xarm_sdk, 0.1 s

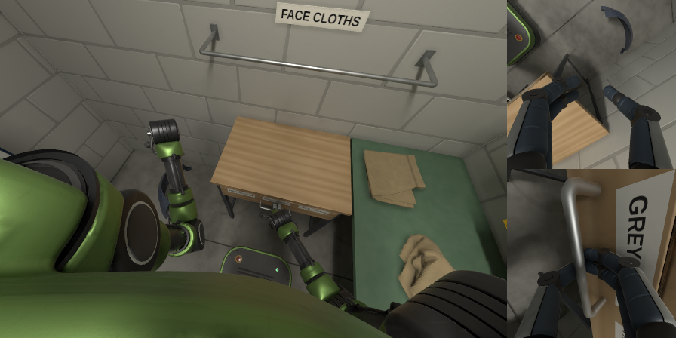R 423 -24 698, 74 10 -67, 67 -1 74, 0, tips 0 -6 144, 12 -2 141, -12 -4 142. L 469 461 1002, 11 13 -99, 63 76 17, 34, tips 0 26 146, 12 -25 147, -12 -25 147. Base. Head 14 60. Camera 96 17 1638, 49 12 -87, 24 -97 0
right.set_servo_cartesian([422.8, -23.6, 697.9, 131.8, -4.0, 93.8])
right.set_gripper_position(0)
right.move_thumb(0.0, -6.1, 143.8)
right.move_index(11.5, -2.5, 141.4)
right.move_middle(-11.5, -4.2, 141.6)
left.set_servo_cartesian([468.9, 460.8, 1002.3, 170.1, 0.1, 140.4])
left.set_gripper_position(230)
left.move_thumb(0.0, 26.3, 145.8)
left.move_index(11.5, -24.9, 146.9)
left.move_middle(-11.5, -25.0, 146.6)
base.move(0.0, 0.0, 0.0)
head.move(13.9, 60.0)

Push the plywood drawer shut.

right.set_servo_cartesian([434.4, -21.3, 703.4, 132.1, -4.3, 93.8])
right.move_thumb(0.0, 17.8, 130.4)
right.move_index(11.5, -9.3, 137.3)
right.move_middle(-11.5, -10.9, 137.2)
left.set_servo_cartesian([469.3, 460.8, 1002.2, 170.2, 0.1, 140.4])
left.move_thumb(0.0, 26.2, 145.8)
left.move_index(11.5, -25.0, 147.1)
left.move_middle(-11.5, -24.7, 146.5)
